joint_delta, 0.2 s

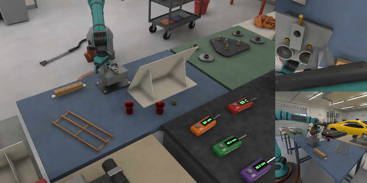R joints 0 -9 108 0 81 125, 562 -1 126, 0 0 -100, 82 -58 0, 17. Base. Camera 1912 -6 1030, -77 12 -62, 16 99 0

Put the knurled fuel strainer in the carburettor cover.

R502499491500509498500 B500500500
